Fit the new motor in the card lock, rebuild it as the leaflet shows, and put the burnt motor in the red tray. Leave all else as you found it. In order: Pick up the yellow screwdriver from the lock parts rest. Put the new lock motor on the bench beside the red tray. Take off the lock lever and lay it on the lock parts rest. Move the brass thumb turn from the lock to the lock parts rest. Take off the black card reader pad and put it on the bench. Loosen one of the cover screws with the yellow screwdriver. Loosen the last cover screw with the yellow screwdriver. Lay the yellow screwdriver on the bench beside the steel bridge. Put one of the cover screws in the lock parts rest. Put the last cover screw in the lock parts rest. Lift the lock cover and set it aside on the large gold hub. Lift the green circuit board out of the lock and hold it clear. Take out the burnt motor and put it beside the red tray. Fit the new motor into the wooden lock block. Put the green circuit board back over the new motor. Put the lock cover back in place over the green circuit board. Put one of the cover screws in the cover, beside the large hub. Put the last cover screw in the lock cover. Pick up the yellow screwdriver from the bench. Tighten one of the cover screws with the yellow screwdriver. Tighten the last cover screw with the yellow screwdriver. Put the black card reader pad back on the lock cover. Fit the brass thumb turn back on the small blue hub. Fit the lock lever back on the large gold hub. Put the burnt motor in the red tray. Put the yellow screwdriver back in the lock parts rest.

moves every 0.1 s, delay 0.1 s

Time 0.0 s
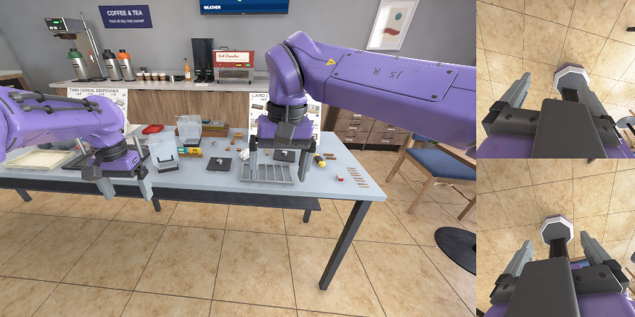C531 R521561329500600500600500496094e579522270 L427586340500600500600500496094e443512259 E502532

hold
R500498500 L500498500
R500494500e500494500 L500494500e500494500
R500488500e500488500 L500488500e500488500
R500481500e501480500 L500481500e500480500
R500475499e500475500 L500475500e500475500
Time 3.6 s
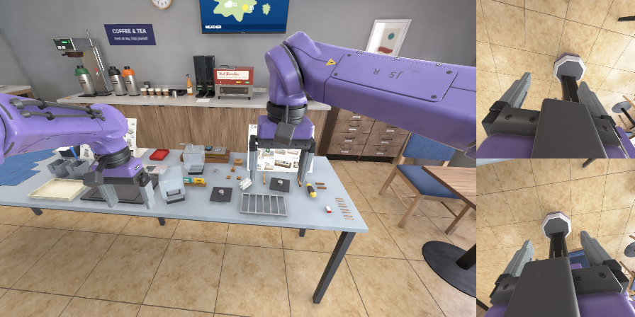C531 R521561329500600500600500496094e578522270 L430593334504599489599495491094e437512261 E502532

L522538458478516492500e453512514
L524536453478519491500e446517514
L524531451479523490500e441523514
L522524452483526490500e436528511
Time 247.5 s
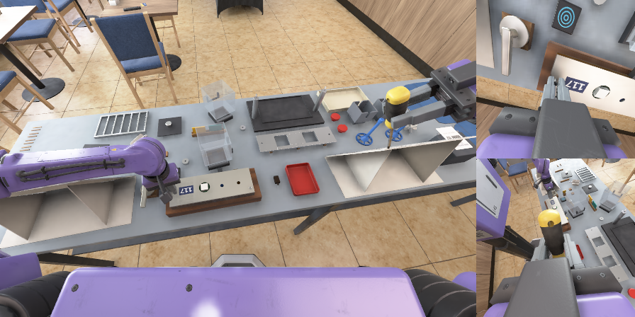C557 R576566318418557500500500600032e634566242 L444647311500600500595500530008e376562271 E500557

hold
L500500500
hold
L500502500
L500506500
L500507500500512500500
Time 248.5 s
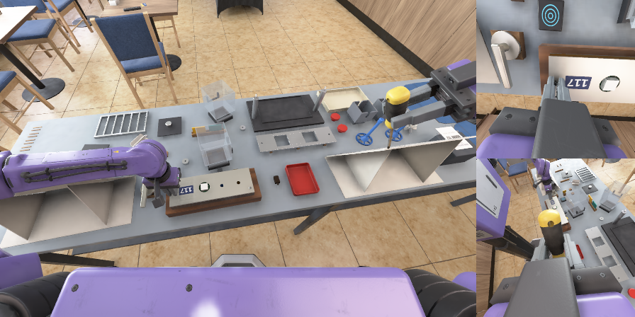C557 R576566318418557500500500600032e634566242 L444649311500600500600500496008e376563272 E500557

L499501501500569500500e498505498
L499501501500569500500
L499501501500569500500
L499501501500570500500e498505498
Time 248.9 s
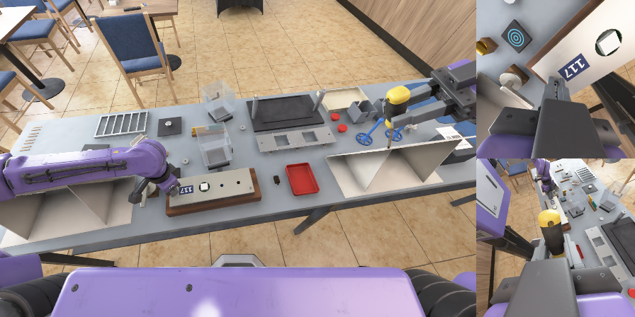C557 R576566319418557500500500600032e634566242 L444649311500600500569500428008e375565272 E500557

L499501501501570500500
L499500501501570500500
L500500502501569500500
L500500502500569501500e500505501
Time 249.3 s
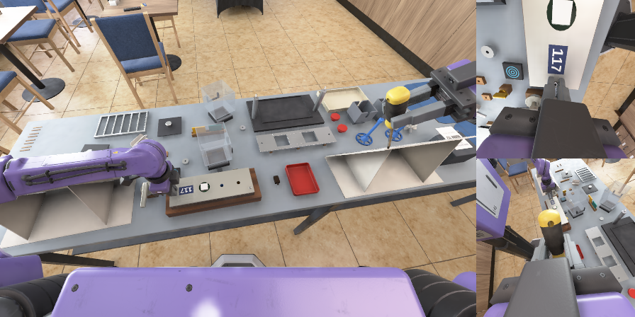C557 R576566318418557500500500600032e634566242 L444649311500600500490500401008e375566271 E500557

L500500502500569501500
L500500501501570500500
L500500501501570500500
L500500501501570500500
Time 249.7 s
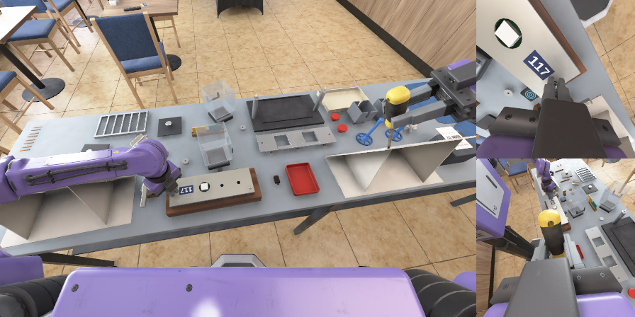C557 R576566318418557500500500600032e634566242 L444649311500600500423500436008e375567271 E500557

L500500501500570500500e500505500
L501500501500569500500
L501500501500569500500
R496501501 L501500501500558500514
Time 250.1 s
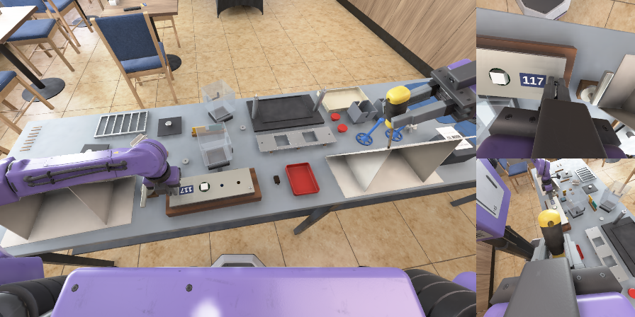C557 R576565318418557500500500600032e634566242 L444649311500600500400500507008e375568271 E500557

R489505501 L501500501500538500500
R477510502
R463516502
R452520503 L499500499
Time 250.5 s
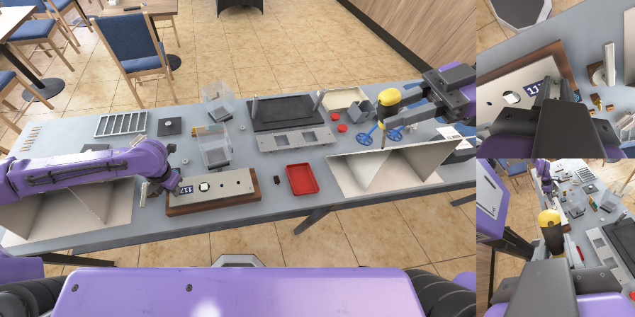C557 R572567319418557499500500600032e634566242 L444649311500600500408500539022e375568271 E500557

R443524503
R439526504 L499496499
R438527504 L500488500
R438527504 L505475501499494499500
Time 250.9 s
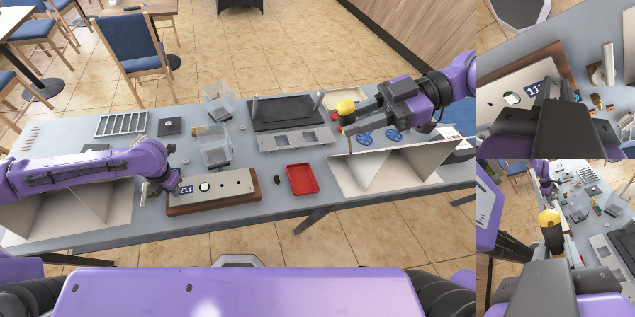C557 R552576320418558499499501600032e634565248 L444648311500600500408500540022e375568270 E500557

R437527504 L515463503496483497500e504489506
R437527504e491497535 L526454504492471495500
R437527504e488496538 L535449506489461493500
R437527504e485497541 L540447507487456492538
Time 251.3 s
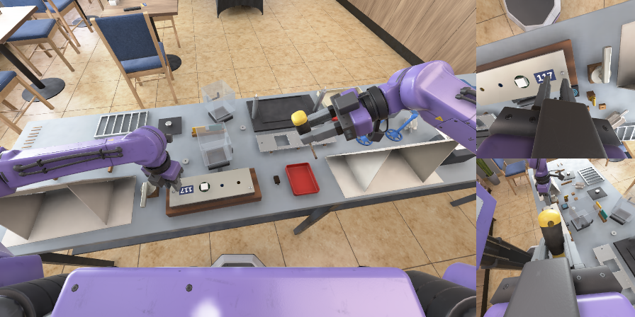C557 R534584321418558499499501600032e632563256 L449637312504600496402504521022e376565272 E500557

R437527504e481496544 L542446508486453491500
R439526503e478498545 L543445508486453491500
R441525503 L543444508487452490500
R449521503 L544444509487452491500
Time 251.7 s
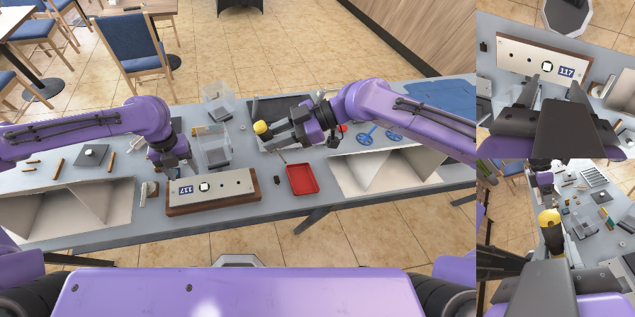C557 R512594323418558499499501600032e624562273 L464617315520597487408514462060e382555279 E500557

R461517502 L544444510487452491500
R475511501 L544445511486452491500
R487506501 L544444511486452490500e513475503
L543445511487453490500e513475501
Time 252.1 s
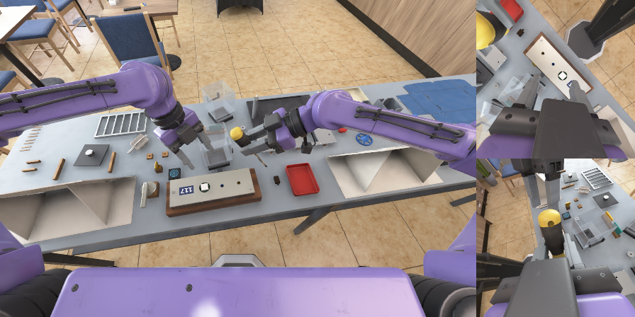C557 R502599323418557499499500600032e619562281 L478600318537592488442512419060e387546281 E500557

L542445511487453490500e514474500
L540455511488458492500e516474501
L538471509490465493500e517478504
R500499500 L534493507493476495500e517486507
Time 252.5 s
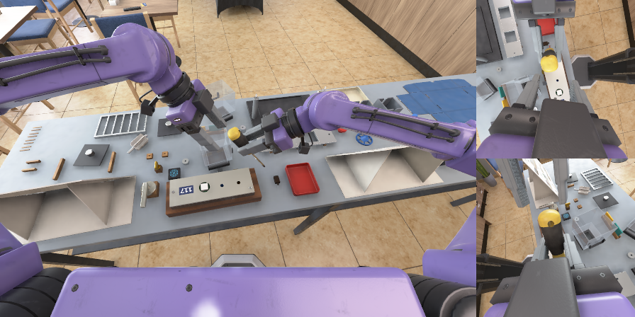C557 R501599324418557500500500600032e619562281 L490585322548588496483504402060e390539281 E500557

L528511504496486497500e515495511
L522522502
L517525500500498499500
L512520500
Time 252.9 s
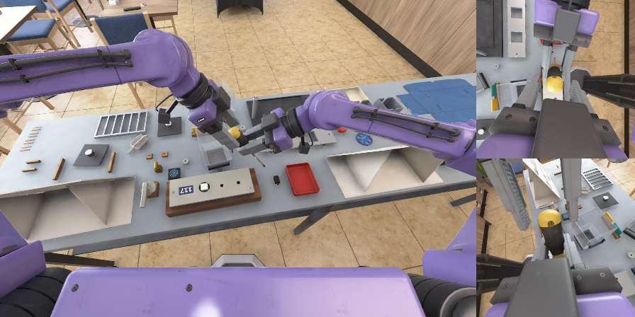C557 R501598323418557500500500600032e618562281 L499588323551586500500500400060e396536284 E500557

L507512500
L503505500501500500460
L501502499500500500460
L500501499500500500460
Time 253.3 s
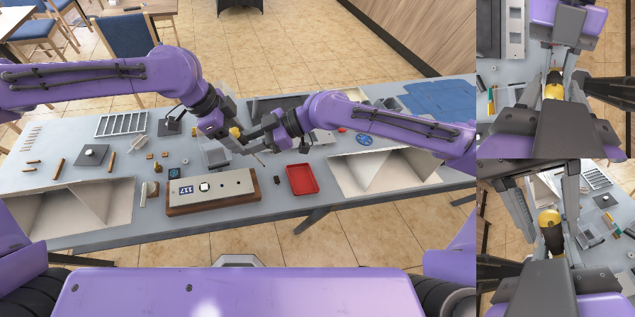C557 R501598323418557500500500600032e619562281 L501592323551586500500500400040e398537286 E500557

L500500499500500500467
hold
R500500501500501500500 L500500499
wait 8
R500500501500501500524
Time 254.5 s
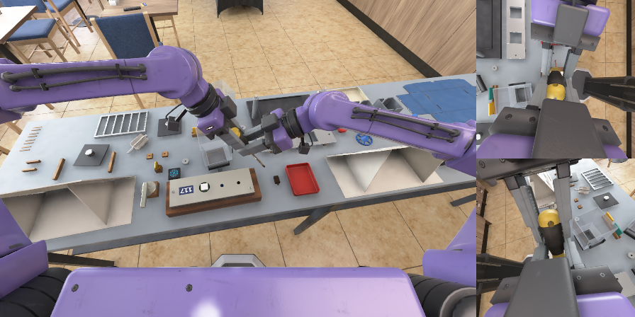C557 R501599323418557499499500600032e619562281 L501592323551586501500501400032e398537286 E500557

hold
R500500500
hold
R504497500
R511492500
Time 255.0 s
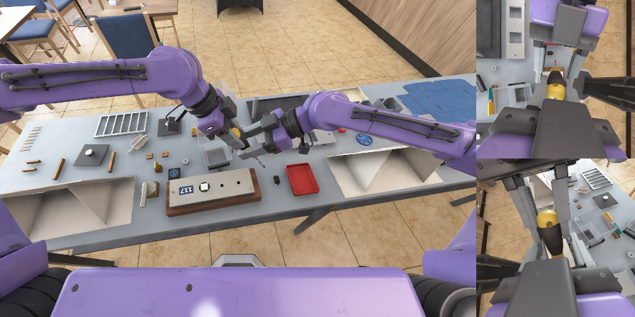C557 R501599323418557500500500600056e619562281 L501592323551586501500501400032e398536286 E500557

R524483500
R538475499
R551473498 L498500499499497500500
R562477496 L494501499499491501500
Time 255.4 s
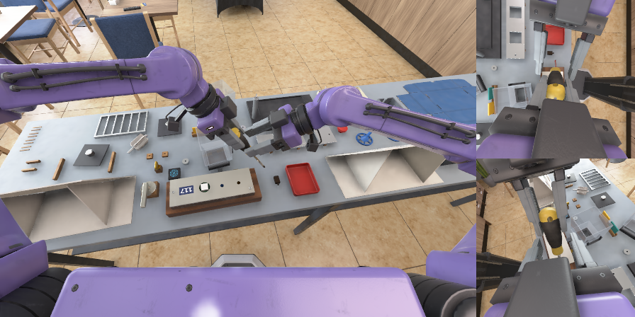C557 R510593323418557500501500600056e624561273 L501592323551586501500500400032e398536286 E500557

R569485495 L486502498497481503500
R572492494 L478503498496469505500
R573497493 L469504497494457507500e494470470
R574499493 L461506496493447508500e499463464
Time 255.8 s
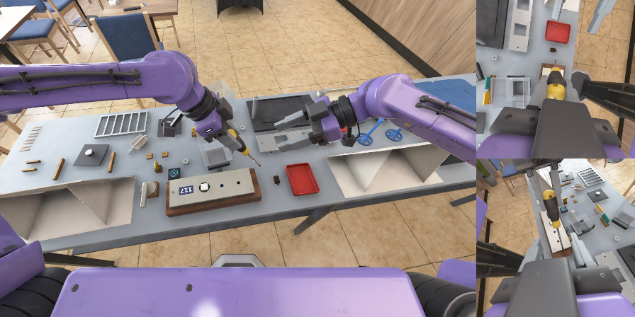C557 R528588322418557501501500600056e630563261 L498593323548587507517498402032e396533283 E500557

R574500493 L456507494492440509500e506458461
R574500493 L453507493492437510500e516455460
R573501493 L451507493491435510500e521458464
R571501494 L450507492491435510500e516473475
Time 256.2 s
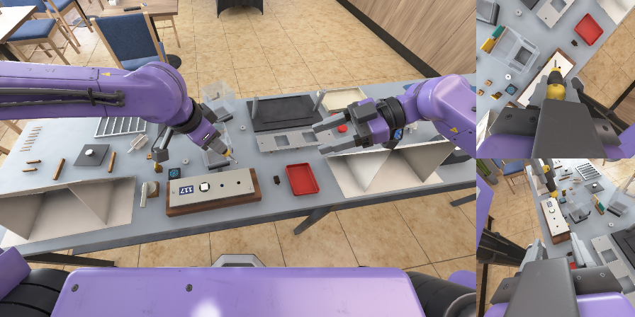C557 R552588321418557501501500600056e634567246 L485595321530592524571495430032e397521271 E500557

R562501495 L451507491490435507500e504490487
R548500496 L452507489489435502500e492503493
R531500497 L453507489488435498500e483510494
R517500499 L454507488488435495500e476516494
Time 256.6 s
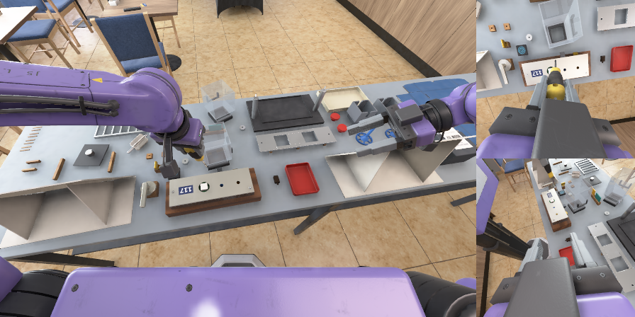C557 R572588319418557501501500600056e634569238 L469597318504597526600497495032e399515265 E500557

L456507487488435494500e471521493
L457507486489435493500e472519488
L460507487489438494500e477513483
L464506488490444494500e484507480
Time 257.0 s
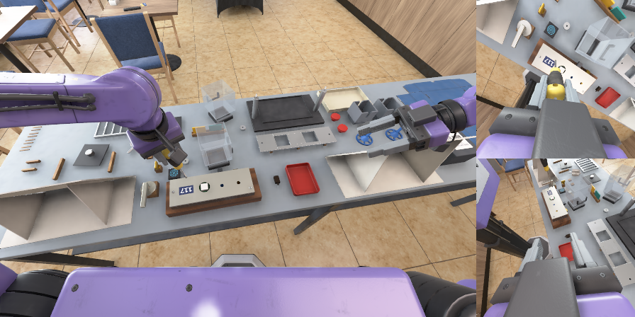C557 R577588319418557500500500600056e635569236 L454600314497599511572494569032e389522260 E500557

L472506490492455496500e489504483
L481508493494468497500e493503489
L489509495496481498500
R500500500
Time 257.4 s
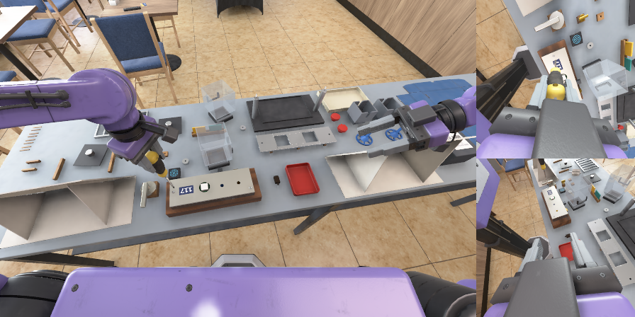C557 R577588319418557500500500600056e635570237 L445602311499600501531499595032e386523256 E500557

L498503499
hold
hold
L500503501501500501500
L500507502501500502500
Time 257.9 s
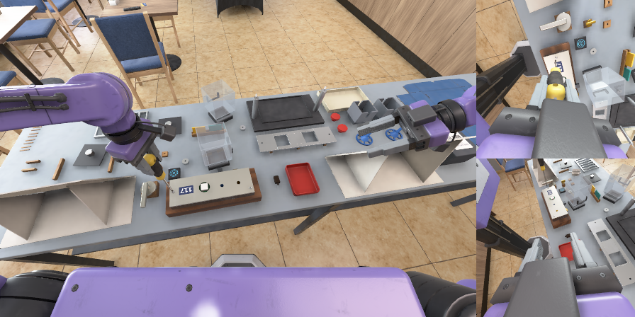C557 R576588319418557500500500600056e635570237 L444603310500600500526500597032e385523256 E500557

L499508501
L499507501
L500508500500500501500
L500510500500504501500
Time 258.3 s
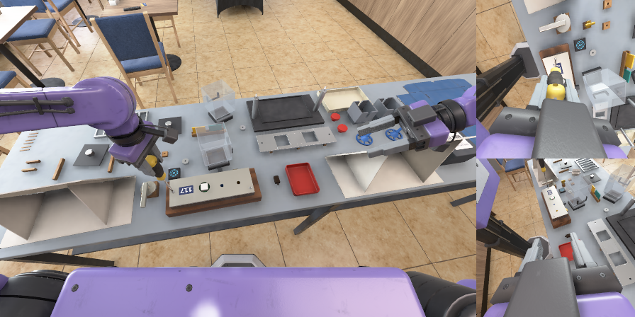C557 R576588318418557500500500600056e635570236 L444606311498600501526500597032e386523257 E500557

L500508500500523501500e492511506
L500505500500546500500e484522505
L499504500500564500500e480530506
L498504500500572499500e480532504
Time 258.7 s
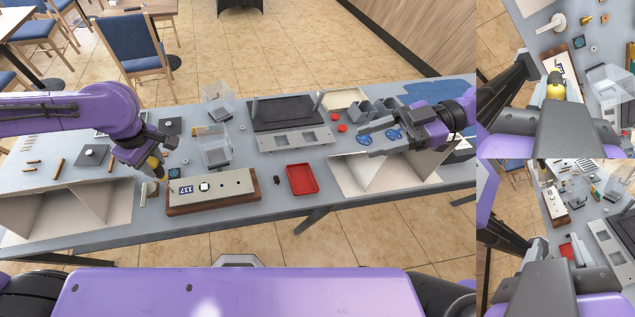C557 R576588319418557500500500600056e634570237 L444607311498600502552500585032e383528259 E500557

L498504500499575499500e481532504
L499504500500576500500e484530504
L499504500500576500500e488528505
L499504500500576500500e490525504
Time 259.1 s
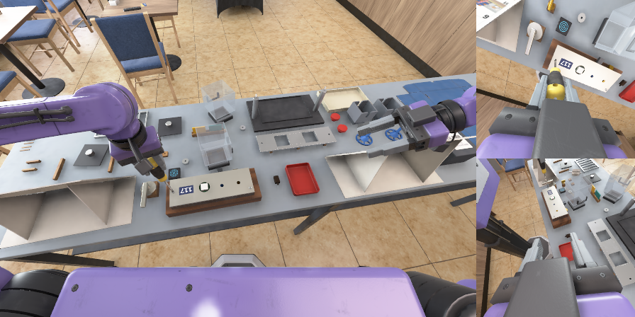C557 R576588319418557500500500600056e635570237 L444608311500600503595499530032e379535260 E500557

L499504500500576500500e491524504
L499504500500576500500e493521504
L499504500500576500500e494519504
L499504501500576500500e495516504
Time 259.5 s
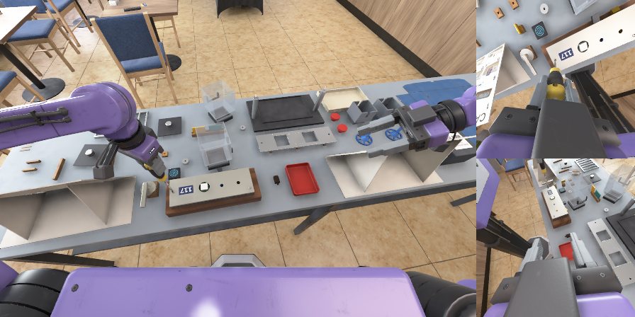C557 R576588319418557500500500600056e635570237 L444608311502600502580500440032e375543261 E500557

L499504501500576501500e497515506
L499504501500576501500
L499504501500576500500
L498504501500576500500
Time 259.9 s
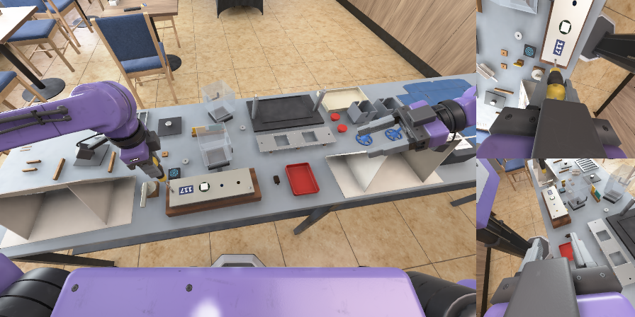C557 R576588319418557500500500600056e634570237 L444608311502600500509499400032e374547263 E500557

L499504501500576500500
L499504500501576500500
L499504500501576500500e499512505
L499504501501577500500e499513505
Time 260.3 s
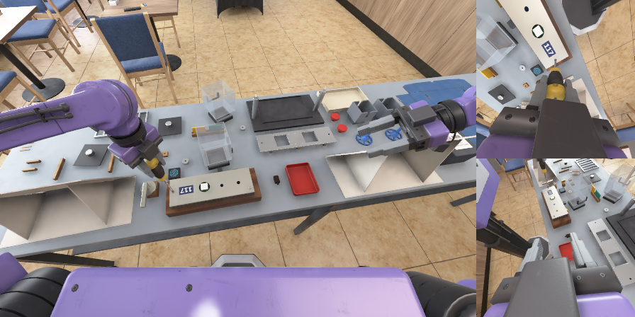C557 R576588319418557500500500600056e635570237 L444608311501600498432499426032e374550264 E500557

L499504501500577500500e499514506
L499504501500576500500e499511504
L499504501500576500500e498510503
L499504501500576500500e499509503
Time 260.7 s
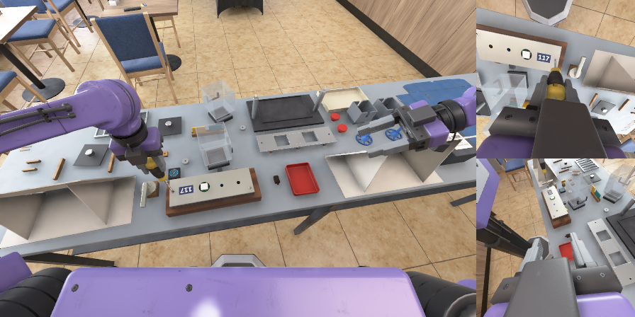C557 R576588319418557500500500600056e635570237 L444607311499600497400499501032e374553266 E500557

L499504501500576500500e499510503
L499504501500576500500e497512501
L499504501500576499500
L499504500500574499500
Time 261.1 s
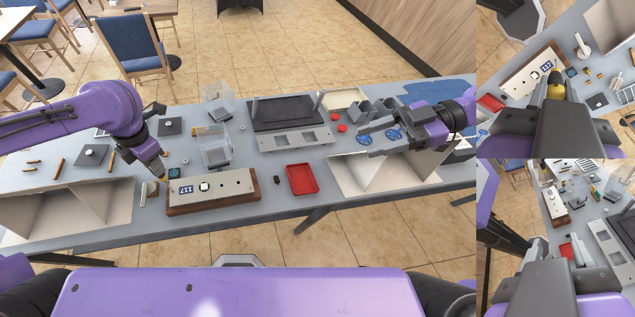C557 R576588319418557500500500600056e634570237 L444608311497600499434499575032e374556267 E500557

L499504500500559500500
L500504500500543500500
L500504501500529500500
L500504501500524500500e500510502
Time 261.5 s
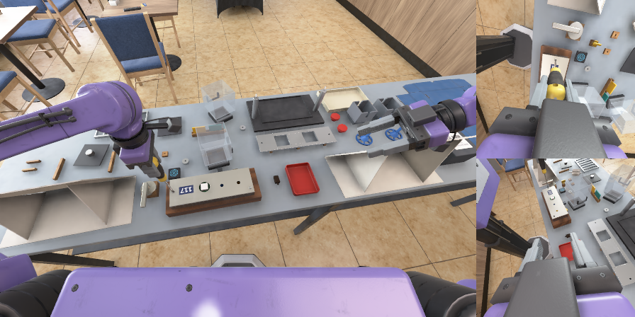C557 R576588319418557500500500600056e635570237 L444608311497600501487499599032e374557267 E500557

L500504500500522500500e500525505
Re500499500 L500504500500521500500e500542507
Re500498500 L499504500500520499500e502550508
L498504501500516499500e504545506
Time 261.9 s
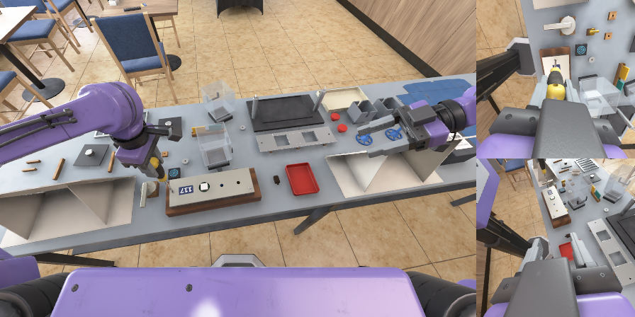C557 R576588319418557500500500600056e634569237 L444608311496600501516500599032e374567269 E500557

hold
L499504500500505499500
hold
hold
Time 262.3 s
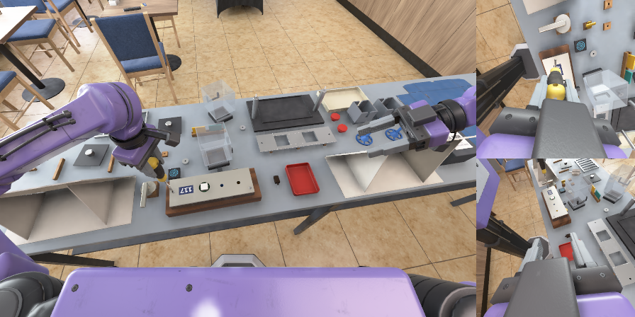C557 R576588319418557500500500600056e635569237 L444608311497600502527499596032e375574270 E500557

hold
L500498501
L500493500500496499500
L499492500500477499500
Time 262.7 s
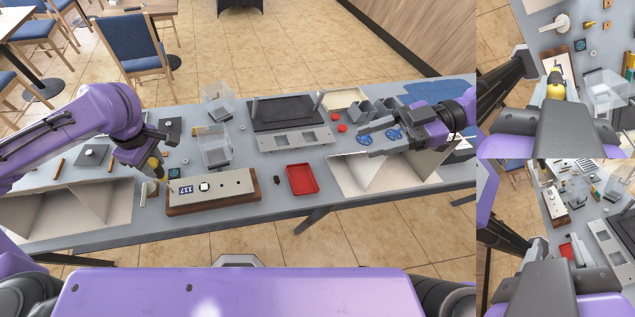C557 R576588319418557500500500600056e635569236 L444607311497600501527500596032e375574270 E500557

L500493500500454500500
L500497500500436500500e501488501
L500499500500428500500
L500500500500426500500
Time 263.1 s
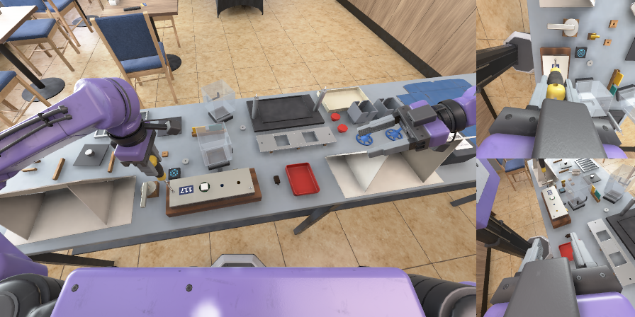C557 R576588319418557500500500600056e635569237 L444606311498600500479500598032e375570270 E500557

L499500500500425500500
L500499500500425500500e498490497
L500499500500424500500
L500499500500424500500
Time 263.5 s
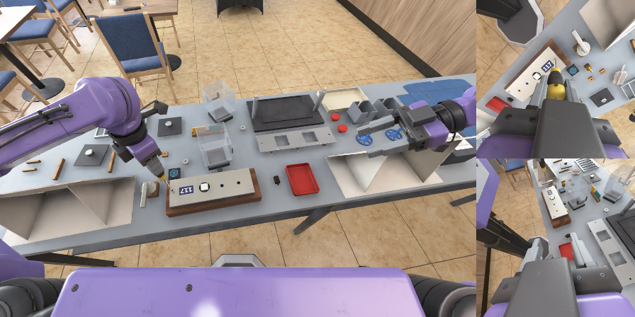C557 R576588319418557500500500600056e635569236 L444606311499600498414500551032e374566269 E500557

L500500500500424500500
L500500500500425500500e499492496
L500500499500425500500
L500499499500425500500
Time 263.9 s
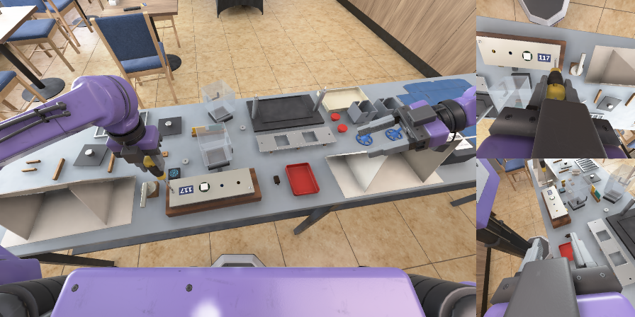C557 R576588319418557500500500600056e635569236 L444606311500600498402500479032e374564268 E500557

L500499500500424500500e499494496
L500500500500424500500
L500500500500424500500
L500500500500425500500
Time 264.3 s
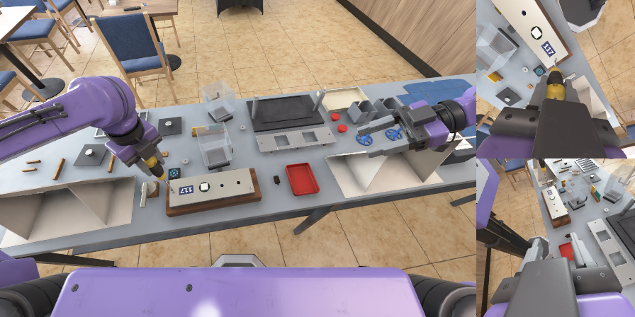C557 R576588319418557500500500600056e635569236 L444606311502600499450500413032e373562266 E500557

L500499500500425500500e499495497
L500499500500425500500
L500500500500424500500
L500500500500424500500
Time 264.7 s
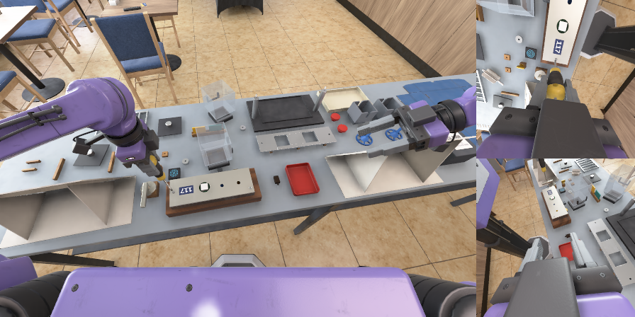C557 R576588319418557500500500600056e635569236 L444606311502600501531500405032e373560265 E500557

L500500499500424500500
L500499499500425499500e501492498
L500499500500425499500
L500500500500424499500
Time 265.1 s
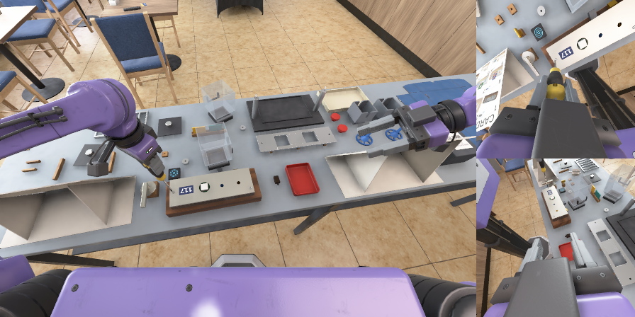C557 R576588319418557500500500600056e635569236 L444606311501600502595500469032e373556264 E500557

L500500500500424500500e502491501
L500500500500424500500
L500499500500425500500
L500499500500425500500e503490501
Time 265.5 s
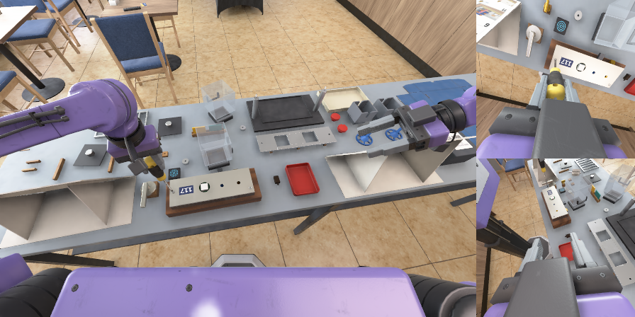C557 R576588319418557500500500600056e635569236 L444606311499600502586500550032e374553264 E500557

L500499500500428500500
L500500500500447500500
hold
hold
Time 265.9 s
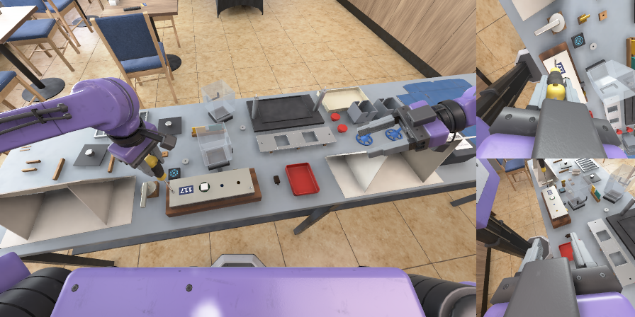C557 R576588319418557500500500600056e635569236 L444606311498600501532500595032e375550265 E500557

hold
hold
hold
L500500499501500501500
L500501499501499501500
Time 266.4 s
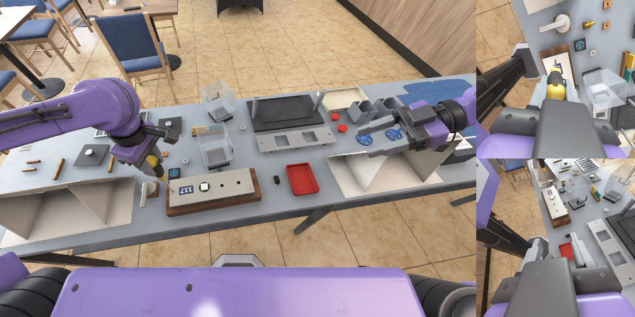C557 R576588319418557500500500600056e635569236 L444606311498600501526500596032e375550265 E500557

L500506498
L500509499500503500500
L500509499500523500500
L500505500500546500500e497512500
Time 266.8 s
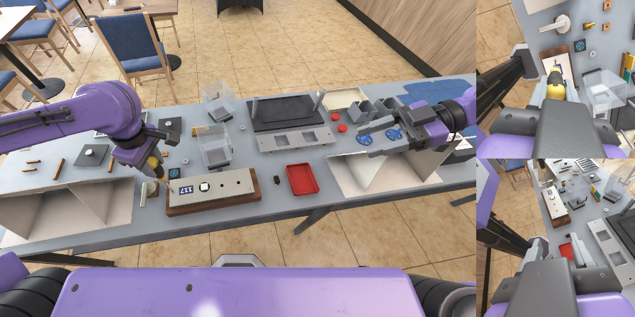C557 R576588319418557500500500600056e635569236 L444608311497600502528499596032e375550265 E500557

L500504500500564500500
L499504500500572500500
L499504501499575500500
L499504501500576500500e496513497
